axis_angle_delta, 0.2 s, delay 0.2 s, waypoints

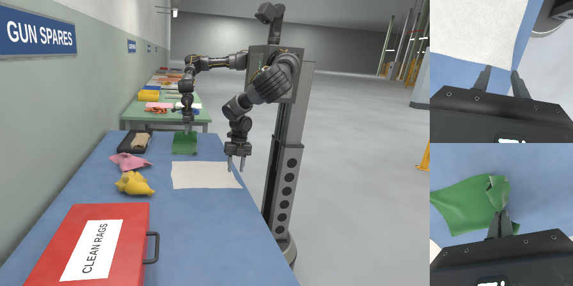R 473 -173 882, -1 -8 -100, -8 -99 8, 4. L 285 377 882, 0 0 -100, -100 0 0, 43. Base. Camera 572 1409 1351, -17 -93 -32, -99 15 7

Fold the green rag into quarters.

right position: 0.3 4.2 1.3; rotation: -0.99 0.12 0.02 2.3; gripper: 0.5
left position: 0.0 0.0 0.0
base: -0.1 0.0 0.0
